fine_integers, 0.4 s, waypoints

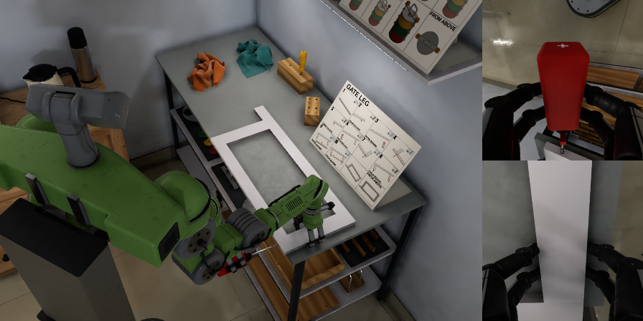R 555 -352 14, 1 -1 -100, -57 -82 0, 52, tips 19 -34 145, 18 34 146, -18 34 145, -18 -34 145. L 334 -181 15, 0 -40 -92, 54 77 -34, 34, tips 19 24 145, 18 -26 144, -18 -25 144, -18 26 145. Base. Camera -426 -636 1463, 60 33 -73, 48 -88 -1
55497,-35247,1395,29934,-9436,242,5227,1880,-3408,14542,1842,3420,14565,-1842,3416,14537,-1842,-3418,14545,33401,-18096,1539,8420,28478,-5927,3423,1939,2440,14457,1842,-2583,14434,-1842,-2472,14420,-1842,2553,14455,0,0,0

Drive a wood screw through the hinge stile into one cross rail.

54510,-34644,581,29972,-9484,12,3781,1846,1521,11889,1842,-2971,10038,-1842,-2964,10121,-1842,2936,10124,34624,-19025,2321,8341,28289,-6029,1932,1830,-2058,11558,1842,3318,9935,-1842,3325,9922,-1942,-3281,9859,12,11,2
